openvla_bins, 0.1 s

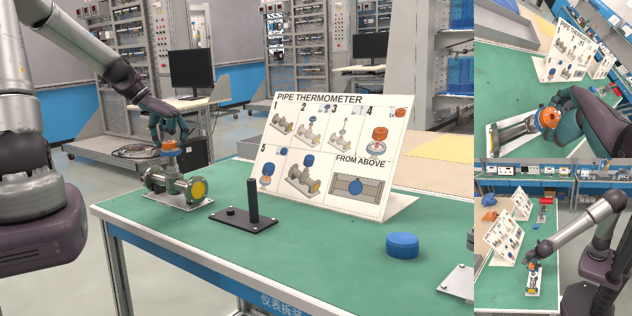R -184 -42 1185, 8 96 25, 100 -7 -4, 42, tips 15 18 124, 24 75 125, 5 75 125, -10 43 56, -22 41 51. Base. Camera 1214, -8 -96 -26

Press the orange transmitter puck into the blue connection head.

128 128 128 128 128 128 197 128 128 128 128 129 128 129 130 128 128 128 128 127 128 127 128 128 128
